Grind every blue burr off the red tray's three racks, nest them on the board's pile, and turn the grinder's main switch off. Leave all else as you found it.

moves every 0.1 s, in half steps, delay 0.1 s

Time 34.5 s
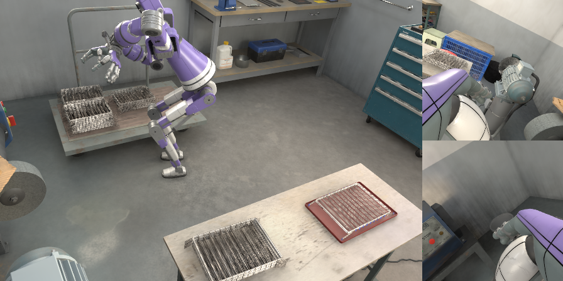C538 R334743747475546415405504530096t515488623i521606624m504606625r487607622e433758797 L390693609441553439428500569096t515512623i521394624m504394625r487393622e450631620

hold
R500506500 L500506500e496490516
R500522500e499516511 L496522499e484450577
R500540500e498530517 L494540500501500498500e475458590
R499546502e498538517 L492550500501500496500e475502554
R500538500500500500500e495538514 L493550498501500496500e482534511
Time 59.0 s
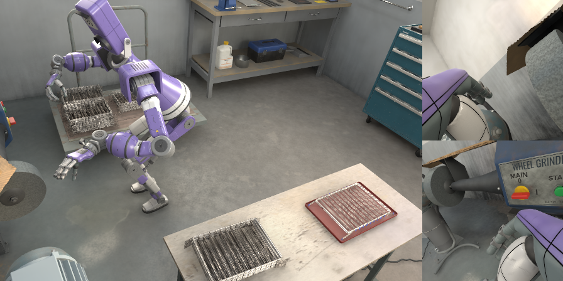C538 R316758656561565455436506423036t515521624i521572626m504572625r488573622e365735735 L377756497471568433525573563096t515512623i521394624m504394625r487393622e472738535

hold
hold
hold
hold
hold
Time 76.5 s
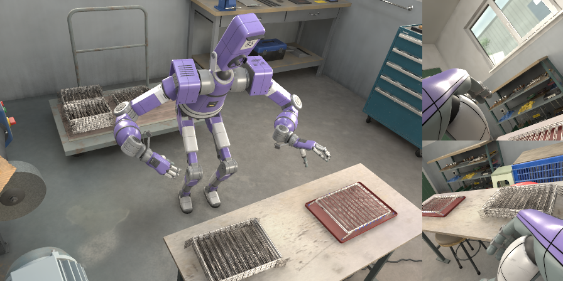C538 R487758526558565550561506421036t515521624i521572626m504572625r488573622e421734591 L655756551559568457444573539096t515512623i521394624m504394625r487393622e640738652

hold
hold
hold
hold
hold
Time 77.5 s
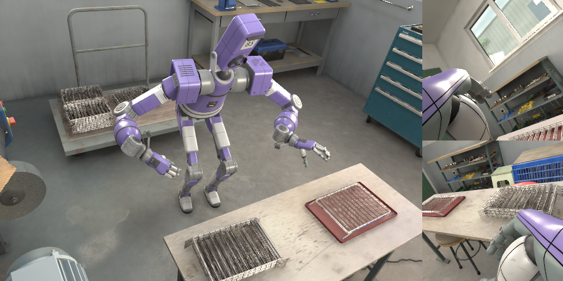C538 R487758526558565550561506421036t515521624i521572626m504572625r488573622e421734591 L655756551559568457444573539096t515512623i521394624m504394625r487393622e640738652

hold
hold
hold
hold
hold
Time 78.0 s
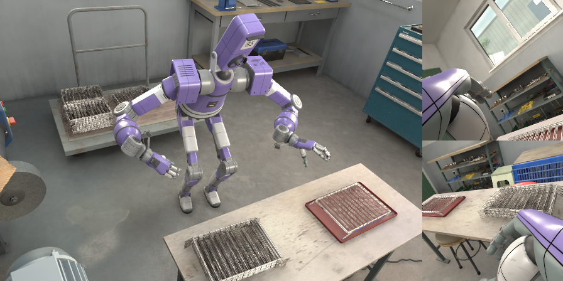C538 R487758526558565550561506421036t515521624i521572626m504572625r488573622e421734591 L655756550559568457444573539096t515512623i521394624m504394625r487393622e640738652

hold
hold
hold
hold
hold
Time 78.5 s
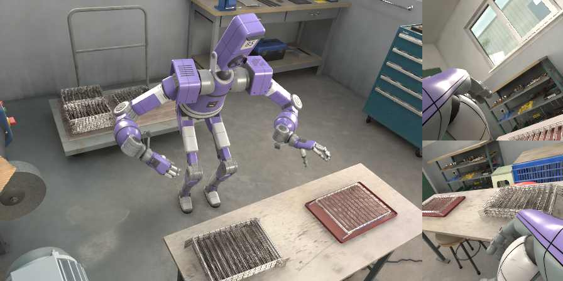C538 R487758526558565550561506421036t515521624i521572626m504572625r488573622e421734591 L655756551559568457444573539096t515512623i521394624m504394625r487393622e640738652

hold
hold
hold
hold
hold
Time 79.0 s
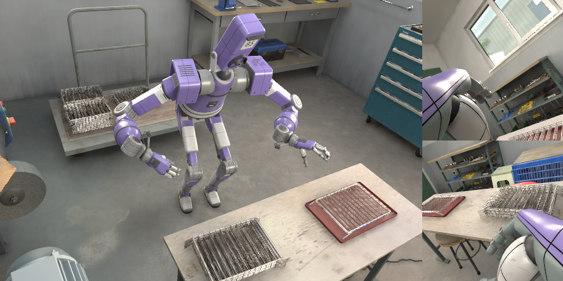C538 R487758526558565550561506421036t515521624i521572626m504572625r488573622e421734591 L655756551559568457444573539096t515512623i521394624m504394625r487393622e640738652

hold
hold
hold
hold
hold
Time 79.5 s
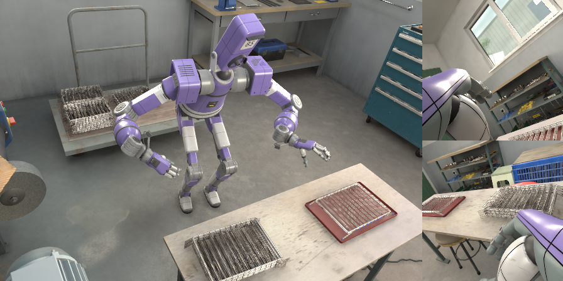C538 R487758526558565550561506421036t515521624i521572626m504572625r488573622e421734591 L655756551559568457444573539096t515512623i521394624m504394625r487393622e640738652

hold
hold
hold
hold
hold
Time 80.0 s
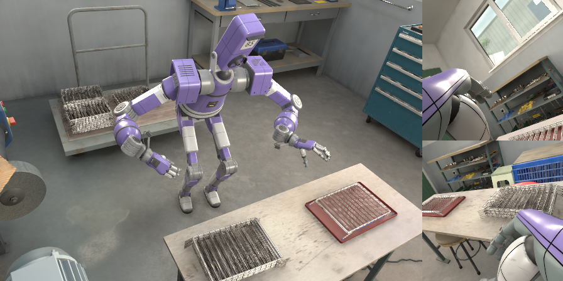C538 R487758526558565550561506421036t515521624i521572626m504572625r488573622e421734591 L655756551559568457444573539096t515512623i521394624m504394625r487393622e640738652

hold
hold
hold
hold
hold
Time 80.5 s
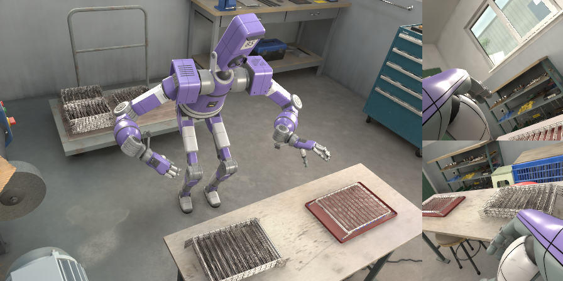C538 R487758526558565550561506421036t515521624i521572626m504572625r488573622e421734591 L655756551559568457444573539096t515512623i521394624m504394625r487393622e640738652

hold
hold
hold
hold
hold
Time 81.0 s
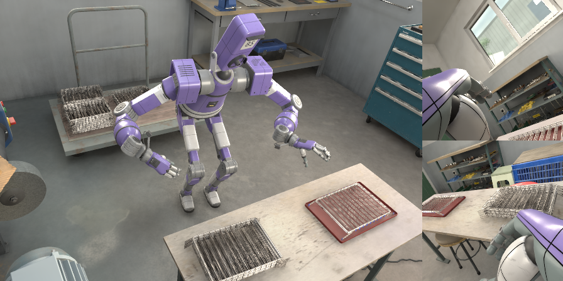C538 R487758526558565550561506421036t515521624i521572626m504572625r488573622e421734591 L655756551559568457444573539096t515512623i521394624m504394625r487393622e640738652

hold
B506502505
B517507515
B530514528
B542520539
